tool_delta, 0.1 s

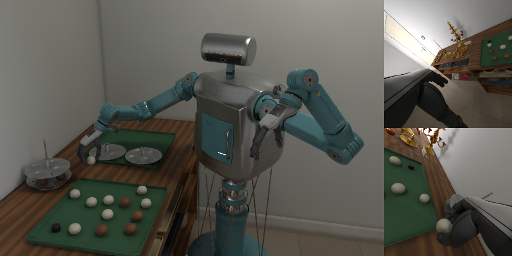R -431 724 1375, 1 100 0, -88 1 -47, 32, tips 15 24 124, 21 72 125, 4 71 125. L 231 439 916, 0 100 0, 77 0 63, 96, tips 15 12 123, 21 -106 124, 4 -106 125. Base. Camera 841, 1 38 92, 100 -2 0

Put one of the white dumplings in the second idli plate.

R458538495499500508485t500504499i500497499m500498499 L500500500 B500500500
